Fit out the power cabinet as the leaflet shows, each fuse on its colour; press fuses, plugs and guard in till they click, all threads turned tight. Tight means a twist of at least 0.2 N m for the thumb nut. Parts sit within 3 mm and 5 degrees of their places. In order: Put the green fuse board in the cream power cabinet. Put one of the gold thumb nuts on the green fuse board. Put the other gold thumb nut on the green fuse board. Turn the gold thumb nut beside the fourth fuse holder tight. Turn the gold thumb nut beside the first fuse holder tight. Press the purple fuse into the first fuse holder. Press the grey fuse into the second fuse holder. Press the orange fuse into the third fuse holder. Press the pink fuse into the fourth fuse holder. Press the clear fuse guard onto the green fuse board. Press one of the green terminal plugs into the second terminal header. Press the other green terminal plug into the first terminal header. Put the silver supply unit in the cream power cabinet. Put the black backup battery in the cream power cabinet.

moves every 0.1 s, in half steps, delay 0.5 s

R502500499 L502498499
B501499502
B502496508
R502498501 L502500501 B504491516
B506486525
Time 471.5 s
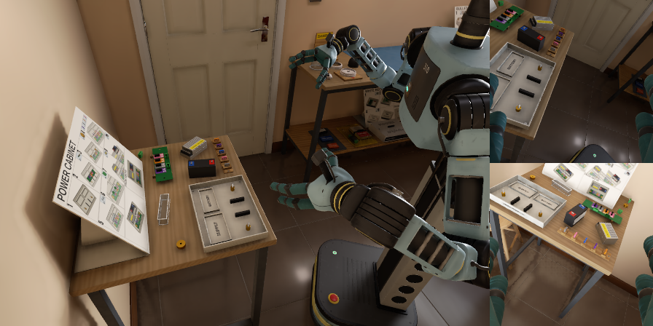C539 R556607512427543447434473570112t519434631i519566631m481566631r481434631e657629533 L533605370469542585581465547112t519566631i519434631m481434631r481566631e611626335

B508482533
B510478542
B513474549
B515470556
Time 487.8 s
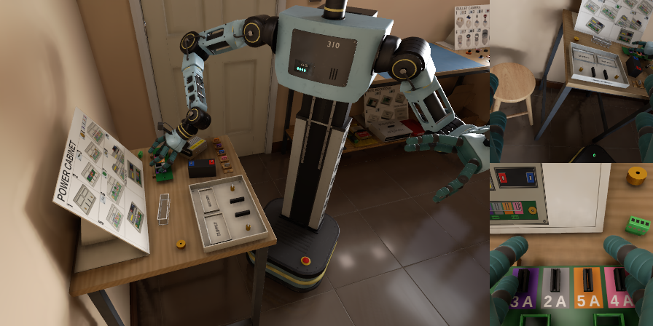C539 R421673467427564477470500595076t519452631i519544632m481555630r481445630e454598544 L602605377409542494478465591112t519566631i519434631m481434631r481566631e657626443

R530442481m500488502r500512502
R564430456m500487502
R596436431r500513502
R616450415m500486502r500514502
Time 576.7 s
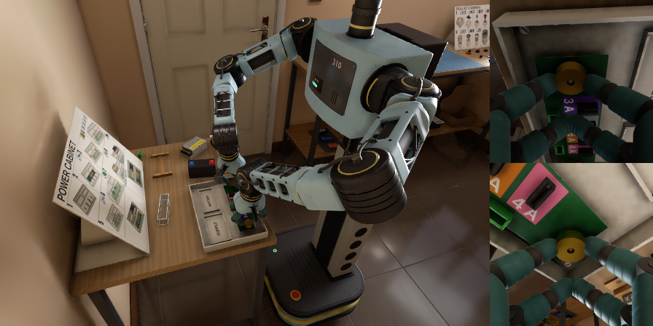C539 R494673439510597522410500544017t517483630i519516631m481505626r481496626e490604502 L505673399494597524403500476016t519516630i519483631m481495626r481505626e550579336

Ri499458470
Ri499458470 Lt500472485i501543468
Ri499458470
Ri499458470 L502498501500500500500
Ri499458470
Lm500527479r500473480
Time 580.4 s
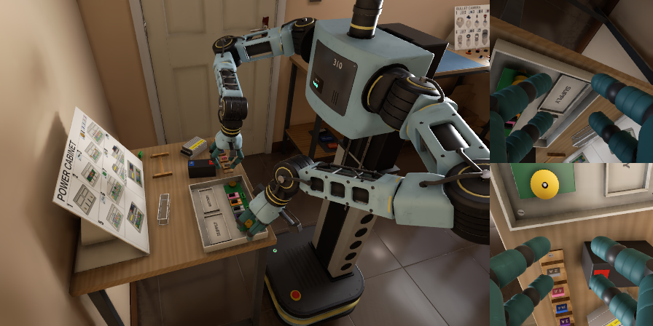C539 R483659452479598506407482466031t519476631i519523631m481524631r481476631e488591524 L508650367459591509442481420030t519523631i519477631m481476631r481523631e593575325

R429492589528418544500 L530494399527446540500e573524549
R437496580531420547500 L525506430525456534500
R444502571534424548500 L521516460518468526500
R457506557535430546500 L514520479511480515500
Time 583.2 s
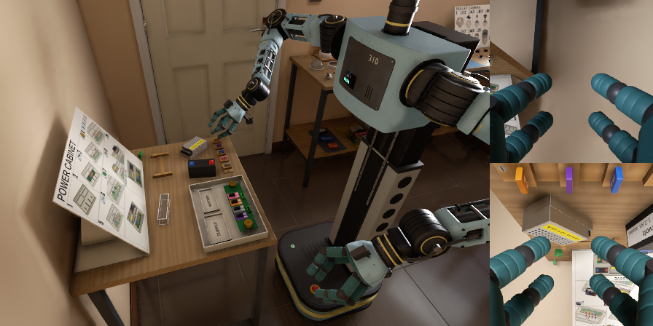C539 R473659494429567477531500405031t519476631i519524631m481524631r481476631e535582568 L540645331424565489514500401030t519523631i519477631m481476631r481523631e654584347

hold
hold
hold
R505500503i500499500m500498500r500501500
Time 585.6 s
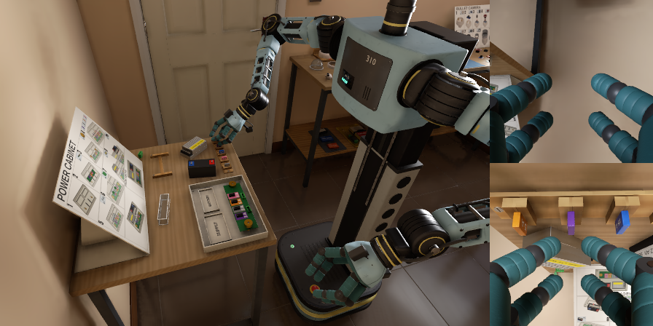C539 R475669494429567477530500405016t519484631i519516631m481516631r481484631e532586565 L541645331424564489514500401030t519523631i519477631m481476631r481523631e654584347

hold
hold
Rt500504500i500495500m500495500r500505500
hold
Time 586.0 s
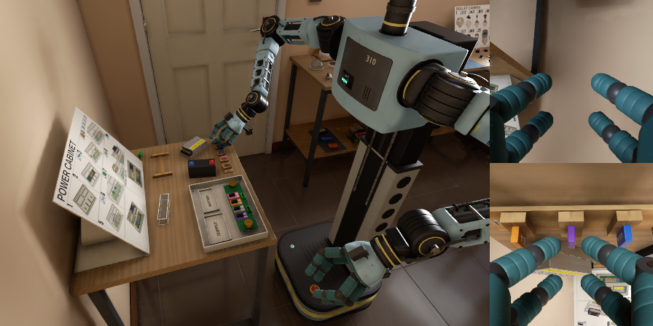C539 R475673494429567477530499405016t519484631i519516631m481516631r481484631e531588564 L541645331424564489514500401030t519523631i519477631m481476631r481523631e654584347

Rt500504500i500495500m500495500r500505500
Rt500504500i500495500m500495500r500505500
Rt500504500i500495500m500495500r500505500
Rt500504500i500495500m500495500r500505500
Rt499500500i500499500m500497500r500503500
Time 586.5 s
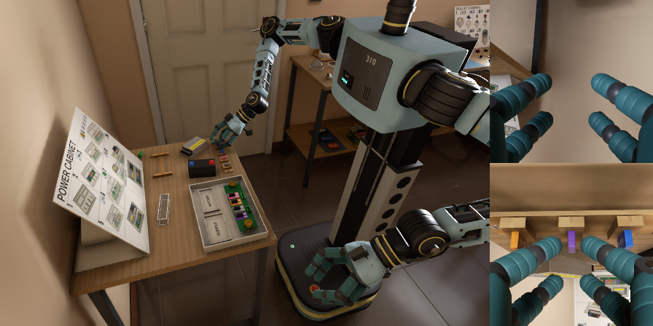C539 R475673495429567477530500405009t519488631i519512631m481512631r481488631e531588564 L541645331424564489514500401030t519523631i519477631m481476631r481523631e654584347

Rt500511495i500482491m500484492r500516492
Rt500521487i500467477m500469478r500530479
Rt500528481i500459465m500461466r500538467
R502494499t500526482m500463467
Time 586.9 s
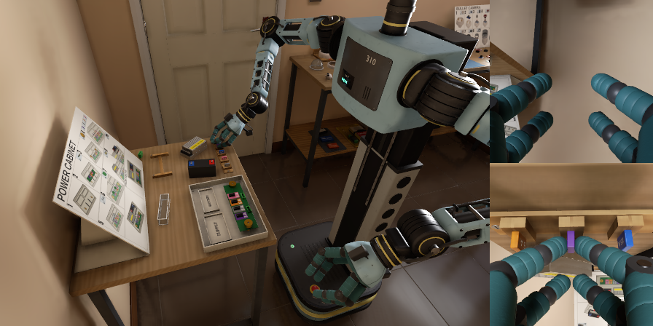C539 R475673495429567477530500405003t519490631i519509632m481508631r481493631e531588564 L541645331424564489514500401030t519523631i519477631m481476631r481523631e654584347

R503476495t500525483i500459465m500463467
R507454481t501525484
R515444439498498501500m500463468
R527448396498498499500e451504454
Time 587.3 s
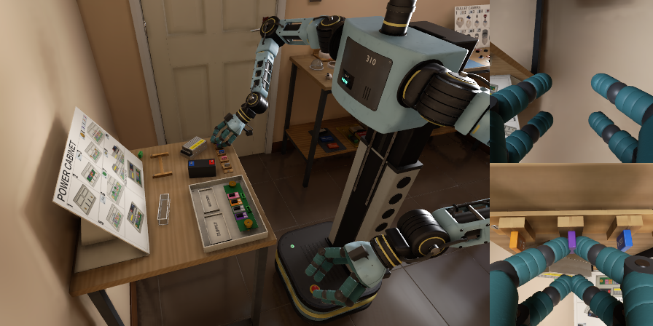C539 R475673494429567477530499405000t518493629i519508631m481505630r481495630e531588564 L541645331424564489514500401030t519523631i519477631m481476631r481523631e654584347

R533460360496498499500e426518420
R537470347
R540478342498498499500
R541480339498496499500
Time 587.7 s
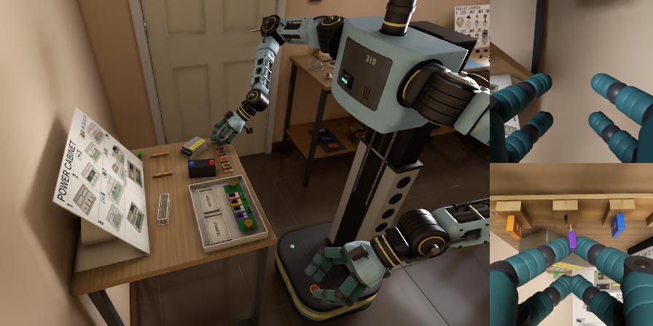C539 R476667491429567477530499405000t519494629i519508631m481505630r481495630e531586564 L541645331424564489514500401030t519523631i519477631m481476631r481523631e654584347

R542484341496496499500e445534362
R542486341
R540488342
R540492342496498499500
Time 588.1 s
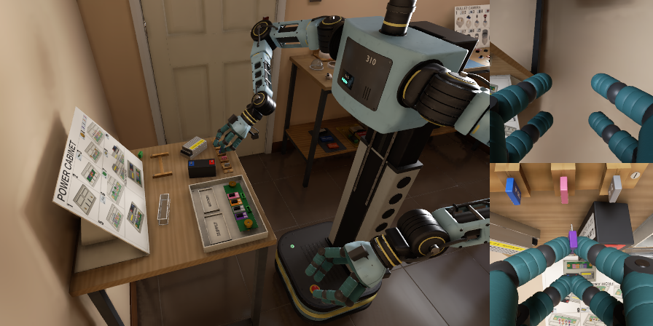C539 R481661466430567476531498405000t519494629i519508631m481505630r481495630e519591548 L541645331424564489514500401030t519523631i519477631m481476631r481523631e654584347

R539496346e506528354
R539502352496496499500e517522363
R534512372496496499500e526520379
R527522398496496499500t499524485i500458464
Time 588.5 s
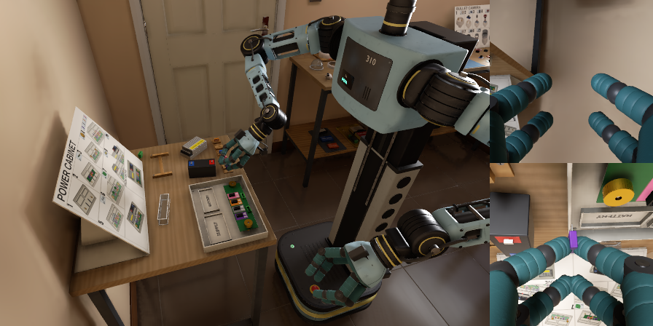C539 R488659438431567474532496405000t519494629i519508631m481505630r481495630e511597523 L541645331424564489514500401030t519523631i519477631m481476631r481523631e655584347

R517530438
R508534472
R501524496
hold
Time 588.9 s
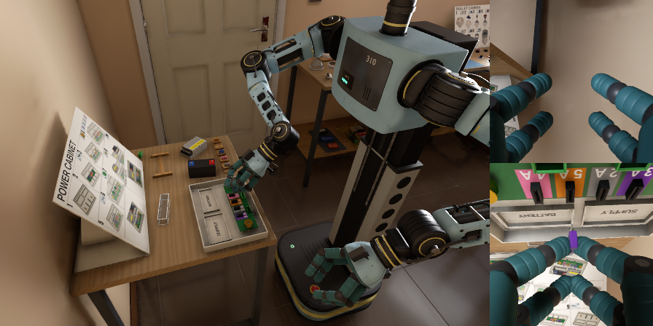C539 R495659412431567472533495406000t519494629i519508631m481505630r481495630e513602499 L541645331424564489514500401030t519523631i519477631m481476631r481523631e655584347

hold
R501500502
hold
hold
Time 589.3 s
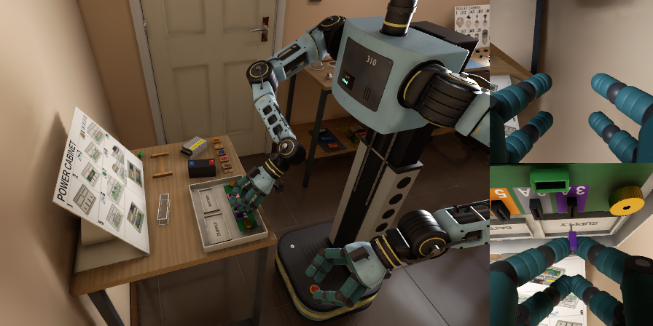C539 R497665403432567471534493406000t518494629i519508631m481505630r481495630e517605491 L541645331424564489514500401030t519523631i519477631m481476631r481523631e655584347

R501502502
R502504499
R502508499
R502508499
R501508502
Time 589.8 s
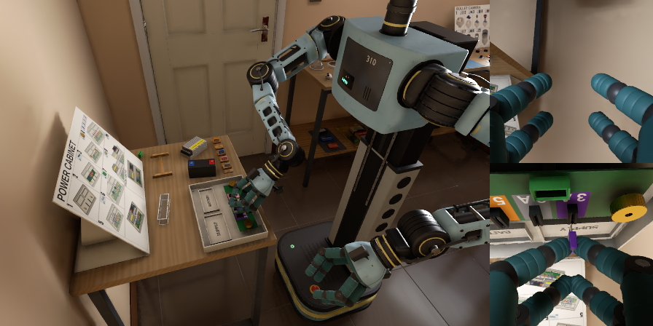C539 R497665403432567470534493406000t518494629i519508631m481505630r481495630e517605491 L541645331424564489514500401030t519523631i519477631m481476631r481523631e655584347

R501508502
R501510502
R501510504
R501514504
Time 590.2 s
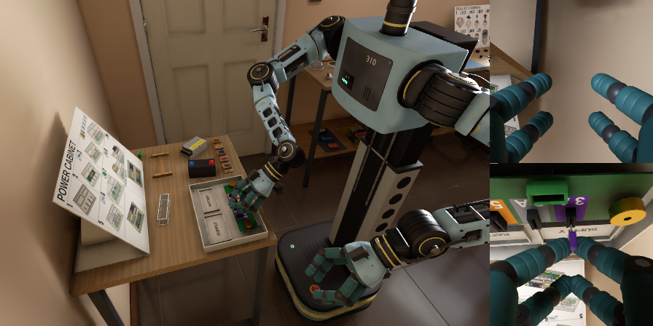C539 R497666403432567470534493406000t518494629i519508631m481505630r481495630e518606490 L541645331424564489514500401030t519523631i519477631m481476631r481523631e655584347

R499514504
hold
R499510504
hold
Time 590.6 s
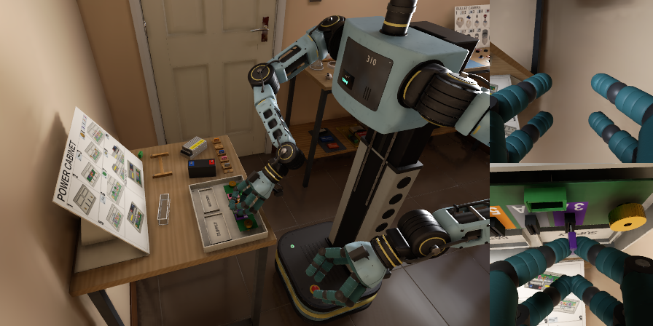C539 R497668403432567470534493406000t518494629i519508631m481505630r481495630e518606490 L542645331424564489514500401030t519523631i519477631m481476631r481523631e655584347

hold
R499510504t501523486i500458463
R499514502
R499518502
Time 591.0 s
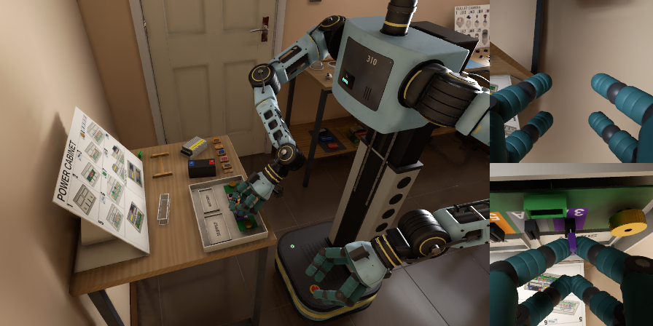C539 R497668403432567470534493406000t518494629i519508631m481505630r481495630e518607490 L542645331424564489514500401030t519523631i519477631m481476631r481523631e654584347

R499520502
hold
R499510504
R499504504t501526483i500460466
R499500504
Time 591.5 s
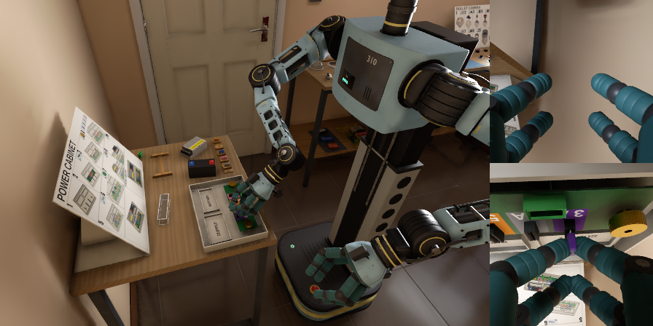C539 R497669403432567470534493406000t518493629i519508631m481505630r481495630e519607490 L542645331424564489514500401030t519523631i519477631m481476631r481523631e654584347

hold
R501500504
hold
hold
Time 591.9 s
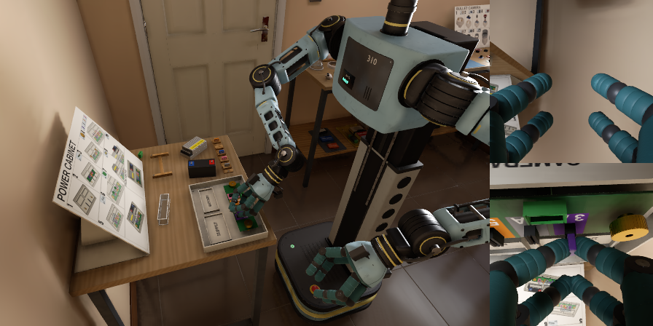C539 R497669403432567470534493406000t518493629i519508631m481505630r481495630e519607490 L542645331424564489514500401030t519523631i519477631m481476631r481523631e654584347

R501500504t500514493i500476487m500478487r500521487
R501498504t499500500i500501500m500501500r500501500
Rt500498500i500502500m500502500r500498500
R499496502t500496500i500503500m500504500r500496500
R499494502t501493500i500506499m500507500r500492500
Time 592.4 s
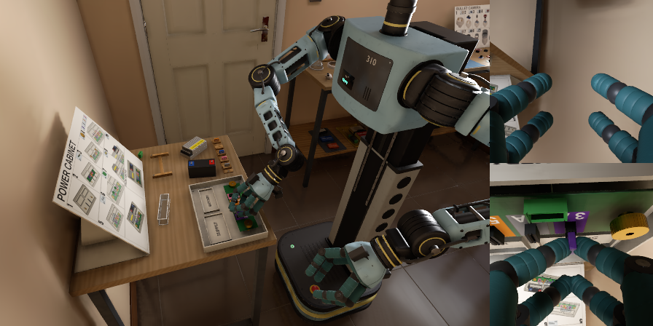C539 R497669403432567470534493406000t518493629i519509631m481505630r481495630e519607490 L541645331424564489514500401030t519523631i519477631m481476631r481523631e655584347

R501492502t501492501i500506499m500507500r500492500
R501492504t500496501i500504499m500506500
R501488504t500499501i500501500
R499468511
R497448526e477472522
R489444568502502501500e466466559
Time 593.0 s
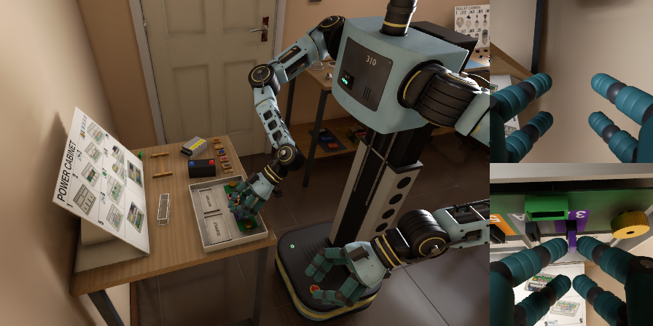C539 R497668403432567470534493406011t518487630i519514631m481511631r481489630e518607490 L541645331424564489514500401030t519523631i519477631m481476631r481523631e655584347

R478456613505504503500e462466595
R471476645e469470624
R469490658504504501500e481472637
R469500660504504501500e495472642
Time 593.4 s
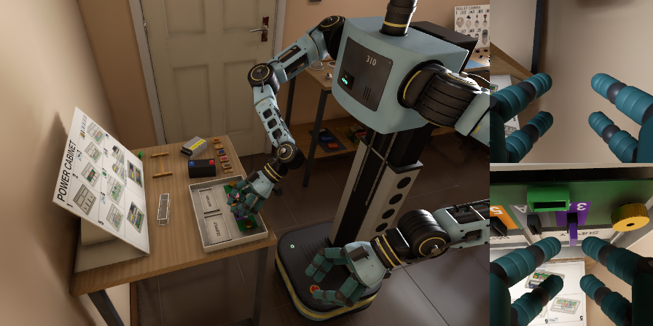C539 R497664404432567470534493406015t518484631i519516631m481515631r481485630e517605492 L541645331424564489514500401030t519523631i519477631m481476631r481523631e655584347

R471508659504504501500e508472642
R472514655505504503500e520472636
R473520646e532474624
R478530626504504501500
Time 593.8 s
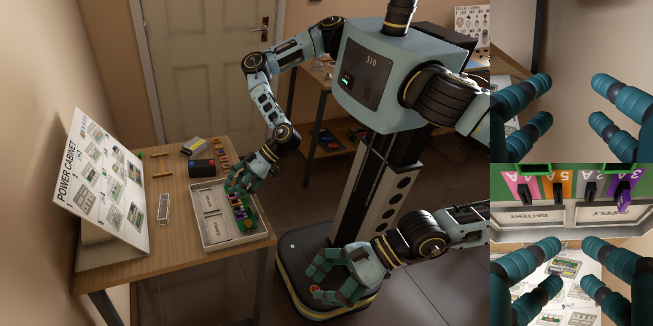C539 R493658422431567472533495406015t518484631i519516631m481516631r481485630e511599511 L541645331424564489514500401030t519523631i519477631m481476631r481523631e655584347

R484540599504504501500
R491542561504502501500
R496538528
R500526508
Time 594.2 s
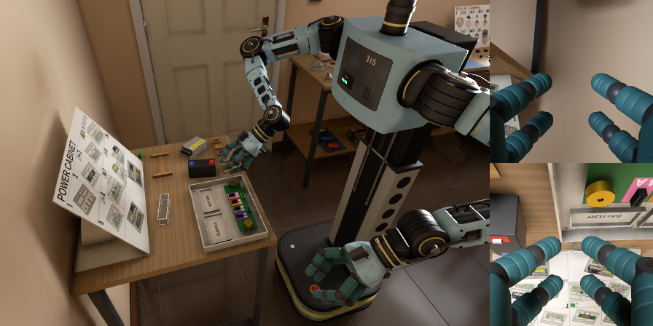C539 R488660448430567475532497405015t519484631i519516631m481516631r481485630e513594535 L541645331424564489514500401030t519523631i519477631m481476631r481523631e655584347

hold
hold
hold
R501500502
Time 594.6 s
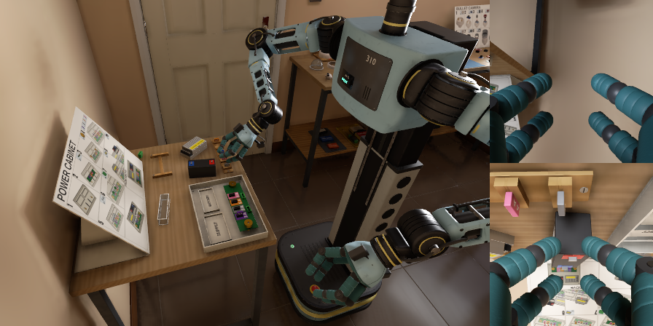C539 R485666464429567477531500405015t519484631i519516631m481516631r481485630e517594544 L541645331424564489514500401030t519523631i519477631m481476631r481523631e654584347

R501504502
R501510502
R501516502
R501520504
R503520503
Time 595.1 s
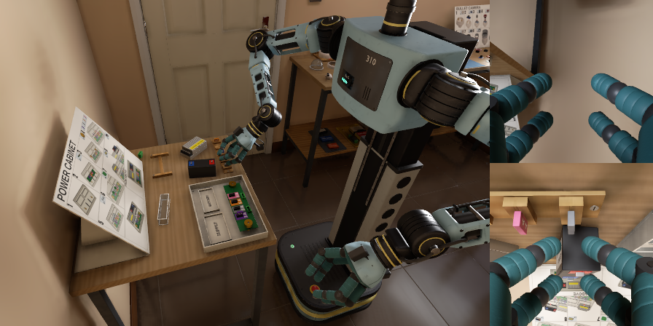C539 R485669465429567477531500405015t519484631i519516631m481516631r481485630e517595544 L541645331424564489514500401030t519523631i519477631m481476631r481523631e654584347

hold
hold
hold
hold
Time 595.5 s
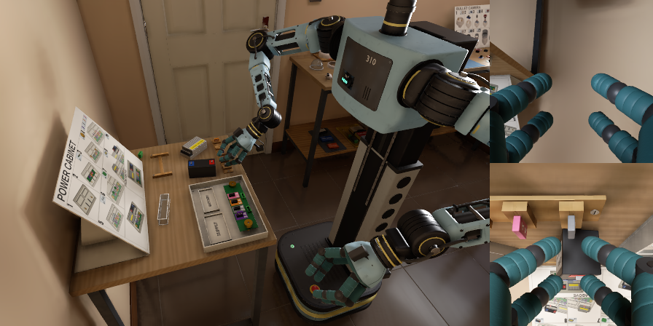C539 R484670464429567477531500405015t519484631i519516631m481516631r481485630e518596543 L541645331424564489514500401030t519523631i519477631m481476631r481523631e654584347

Rt500504500i500495500m500496500r500504500
hold
Rt500505500i500495500m500496500
Rt500505500i500495500m500496500r500504500
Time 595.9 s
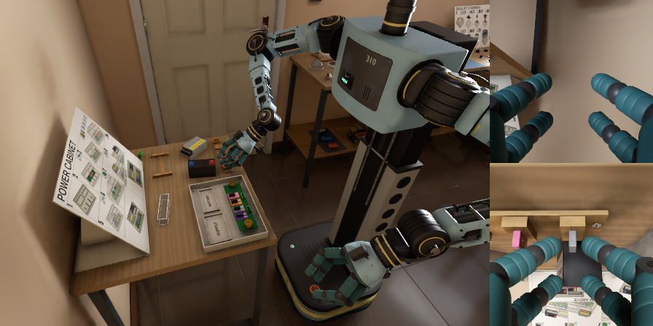C539 R485673465429567477531500405015t519484631i519516631m481516631r481485630e518597543 L541645331424564489514500401030t519523631i519477631m481476631r481523631e654584347

R501500502t500505500i500495500m500496500
Rt500503500i500498500m500496500r500504500
Rt500499500i500500499m500496501r500504501
Ri500500499m500496500
Rt500501499i500498499m500498500r500502500
